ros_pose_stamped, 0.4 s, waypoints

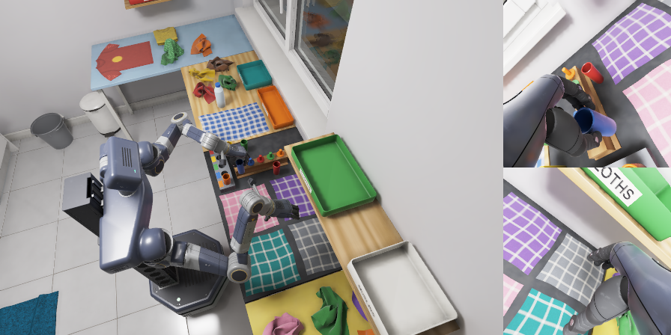R 558 -194 273, 0 0 -100, 100 0 0, 96, tips 15 -12 123, 21 106 124, 4 106 125, -13 107 122, -28 104 102. L 484 174 171, 1 0 -100, -100 0 -1, 31, tips 15 -21 124, 24 -66 125, 6 -68 125, -10 -42 57, -22 -42 51. Base. Camera 361 -652 1338, 12 56 -82, 95 -29 -6
right_pose: {position: {x: 0.5583, y: -0.1938, z: 0.2725}, orientation: {x: -0.707, y: -0.707, z: 0.001, w: 0.001}}
right_gripper: {position: 0.0960}
right_thumb: {thumb_x: 0.0149, thumb_y: -0.0119, thumb_z: 0.1231}
right_index: {index_x: 0.0211, index_y: 0.1056, index_z: 0.1242}
right_middle: {middle_x: 0.0039, middle_y: 0.1062, middle_z: 0.1253}
right_ring: {ring_x: -0.0125, ring_y: 0.1067, ring_z: 0.1216}
right_little: {little_x: -0.0282, little_y: 0.1043, little_z: 0.1022}
left_pose: {position: {x: 0.4840, y: 0.1742, z: 0.1713}, orientation: {x: -0.707, y: 0.707, z: -0.003, w: 0.003}}
left_gripper: {position: 0.0310}
left_thumb: {thumb_x: 0.0152, thumb_y: -0.0214, thumb_z: 0.1242}
left_index: {index_x: 0.0236, index_y: -0.0661, index_z: 0.1249}
left_middle: {middle_x: 0.0057, middle_y: -0.0685, middle_z: 0.1252}
left_ring: {ring_x: -0.0103, ring_y: -0.0416, ring_z: 0.0567}
left_little: {little_x: -0.0218, little_y: -0.0417, little_z: 0.0513}
base: {forward: 0.0000, left: 0.0000, turn_left: 0.000}

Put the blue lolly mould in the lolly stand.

right_pose: {position: {x: 0.5578, y: -0.1928, z: 0.2729}, orientation: {x: -0.707, y: -0.707, z: 0.000, w: 0.001}}
left_pose: {position: {x: 0.4122, y: 0.2231, z: 0.1624}, orientation: {x: -0.707, y: 0.707, z: -0.001, w: 0.001}}
left_gripper: {position: 0.0163}
left_thumb: {thumb_x: 0.0162, thumb_y: -0.0383, thumb_z: 0.1202}
left_index: {index_x: 0.0226, index_y: -0.0595, index_z: 0.1231}
left_middle: {middle_x: 0.0057, middle_y: -0.0595, middle_z: 0.1222}
left_ring: {ring_x: -0.0102, ring_y: -0.0437, ring_z: 0.0556}
left_little: {little_x: -0.0214, little_y: -0.0414, little_z: 0.0513}
base: {forward: 0.0001, left: -0.0001, turn_left: 0.000}
